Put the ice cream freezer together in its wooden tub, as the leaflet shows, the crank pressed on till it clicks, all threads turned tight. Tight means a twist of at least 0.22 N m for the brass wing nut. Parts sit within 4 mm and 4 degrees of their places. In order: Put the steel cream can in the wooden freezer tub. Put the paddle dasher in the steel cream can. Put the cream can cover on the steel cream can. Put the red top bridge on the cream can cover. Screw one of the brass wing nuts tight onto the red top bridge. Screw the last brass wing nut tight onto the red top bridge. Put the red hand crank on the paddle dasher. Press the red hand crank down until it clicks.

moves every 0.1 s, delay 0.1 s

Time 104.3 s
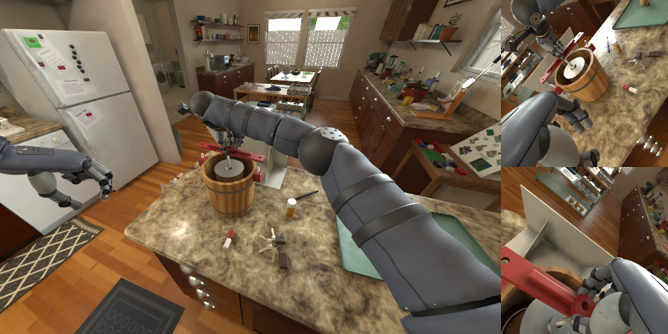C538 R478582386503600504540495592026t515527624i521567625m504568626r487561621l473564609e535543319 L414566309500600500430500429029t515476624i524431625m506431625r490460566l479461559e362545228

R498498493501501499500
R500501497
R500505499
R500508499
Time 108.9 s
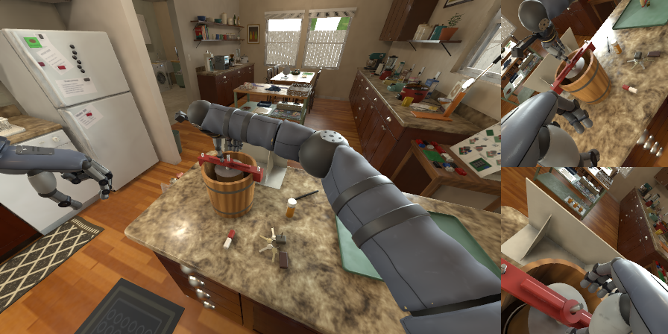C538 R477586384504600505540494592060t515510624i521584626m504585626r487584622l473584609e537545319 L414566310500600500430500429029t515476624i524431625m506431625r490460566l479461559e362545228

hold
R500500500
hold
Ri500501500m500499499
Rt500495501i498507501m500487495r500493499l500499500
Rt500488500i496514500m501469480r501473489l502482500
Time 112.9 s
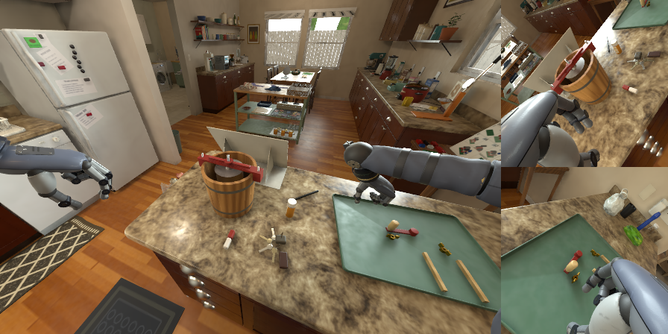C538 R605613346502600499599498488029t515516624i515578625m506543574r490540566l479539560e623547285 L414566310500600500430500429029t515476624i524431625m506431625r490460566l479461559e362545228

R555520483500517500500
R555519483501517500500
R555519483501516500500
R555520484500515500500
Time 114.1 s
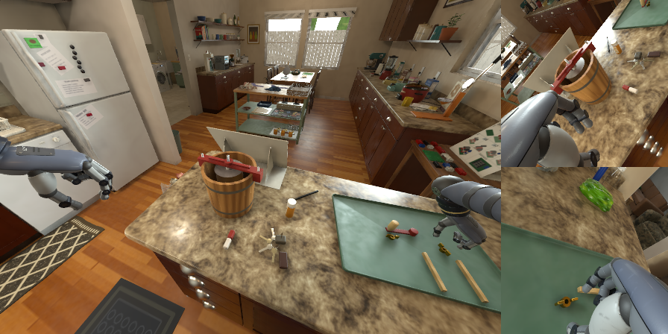C538 R674638325500600500573500432029t515516624i515578625m506543574r490540566l479539560e631558273 L414566310500600500430500429029t515476624i524431625m506431625r490460566l479461559e361545228

hold
R499500500
R499501500t500504500i500496500
R499508500500498500500t500505500i500495500
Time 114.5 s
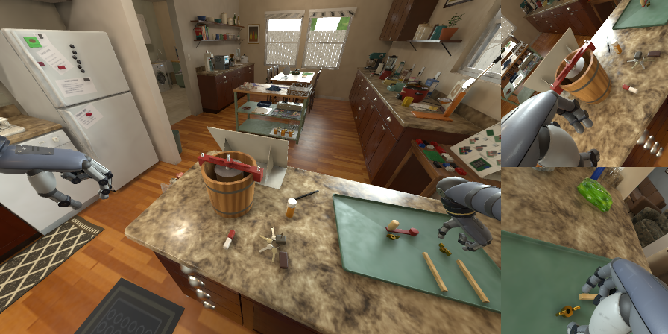C538 R677638325500600500572500430029t515516624i515578625m506543574r490540566l479539560e631558274 L414566310500600500430500429029t515476624i524431625m506431625r490460566l479461559e362545228

R499516500500496500500t500505500i500495500
R499520499499496500500t500504500i500495500
R500520499t500503500i500496500
R500517499500499501500t499500500i500498500
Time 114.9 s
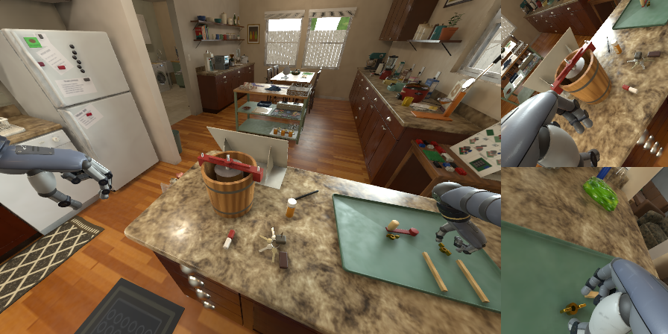C538 R676644325500600500575500434021t515521624i515572626m506543574r490540566l479539560e630560275 L414566310500600500430500429029t515476624i524431625m506431625r490460566l479461559e362545228

R500513500t500505500i501494499m500500499r500500499l500500499
R500507500t500499500i500498500m500501500r499500500
Rt500504499i500494499m500500499r500500499
Rt500500501i499502500m500500501r500500501
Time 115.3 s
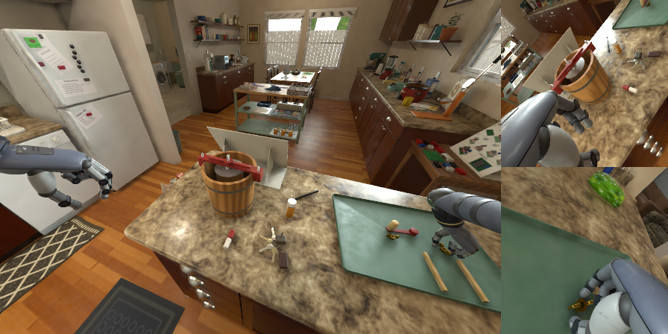C538 R676650325500600500575500434016t515524624i516568625m506543574r490540565l479539559e628562277 L414566310500600500430500429029t515476624i524431625m506431625r490460566l479461559e362545228

Rt500500501
Rl500500501
Rt500499500
Rt500506500i500496501
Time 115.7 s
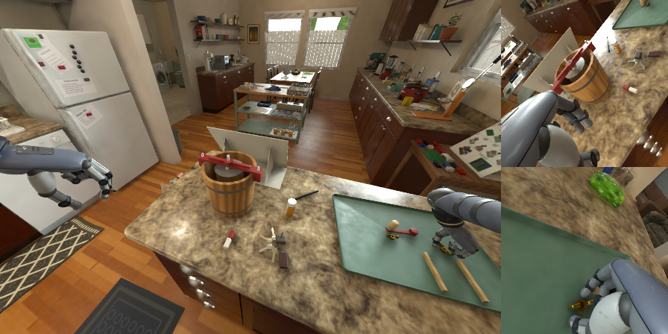C538 R676650325500600500575500434016t515525625i515569625m506543575r490540566l478539559e629562277 L414566310500600500430500429029t515476624i524431625m506431625r490460566l479461559e362545228

R500501500500500499500
Ri500495500
R500501500t500505500i501492500
Rt500505500i501492500
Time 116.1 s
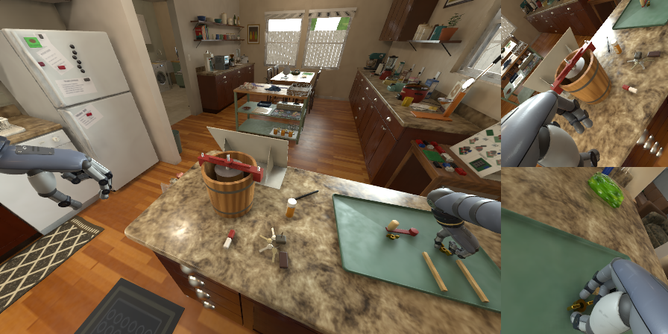C538 R676650325501600500575499434009t515531625i515566626m506543575r490540566l478539560e629562277 L414566310500600500430500429029t515476624i524431625m506431625r490460566l479461559e362545228

Rt500505500i501493500
Rt500501500
Rt500506498i501491497m500500499r500500499l501500499
Rt501511496i502487495m500500497r500500497l501500497
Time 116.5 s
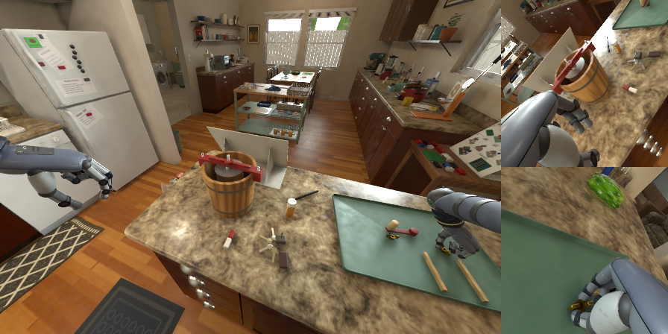C538 R676650325501600500575499434005t515532625i515562627m506543575r490540566l478539560e629562277 L414566310500600500430500429029t515476624i524431625m506431625r490460566l479461559e362545228

Rt501515495i502485495
Rm500500497r500500497l501500497
R500497500m500500497r500500497l501500497
R500489500m500500497r500500497
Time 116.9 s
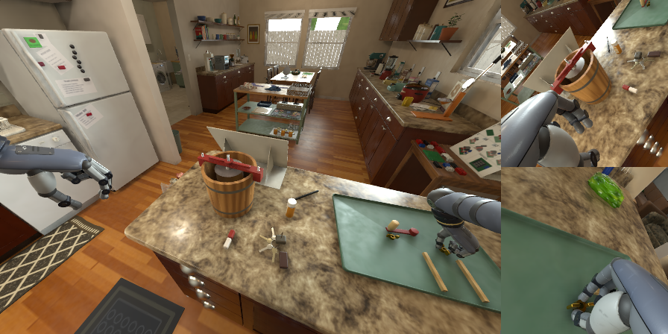C538 R676650325501600500575500434003t515533625i515560626m506544572r490540563l479539557e629562277 L414566310500600500430500429029t515476624i524431625m506431625r490460566l479461559e362545228

R500478500m500500497r500500497l500500498
R498469501m500500497r500500497l500500498
R492462504
R485454508m500500497r500501497l500501498
